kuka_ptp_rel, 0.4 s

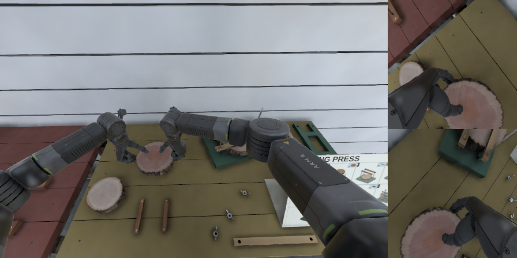R joints 71 0 -93 64 75 -79 154, 476 98 90, -2 62 -79, 2 -79 -62, 63, tips 15 9 124, 25 87 126, 7 89 126, -10 41 66, -22 39 60. L joints 52 46 -63 91 65 -87 132, 471 229 92, 3 -62 -78, 3 -78 62, 63, tips 15 -9 125, 24 -87 125, 7 -89 126, -10 -40 66, -21 -39 59. Torso joints 393. Base. Camera 73 0 685, 68 -3 -73, -4 -100 0

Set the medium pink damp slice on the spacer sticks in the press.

R: PTP_REL {A1 0.52, A2 0.36, A3 0.49, A4 0.95, A5 0.17, A6 -0.79, A7 0.40}
R: GRIP(46.6)
R: SET_index({index_x -0.4, index_y -1.2, index_z -0.4})
R: SET_middle({middle_x -0.5, middle_y -3.1, middle_z -1.7})
L: PTP_REL {A1 0.47, A2 0.22, A3 0.37, A4 0.59, A5 0.40, A6 -0.86, A7 0.22}
L: GRIP(46.1)
L: SET_index({index_x -0.3, index_y 2.4, index_z -0.8})
L: SET_middle({middle_x 0.0, middle_y 2.4, middle_z -1.9})
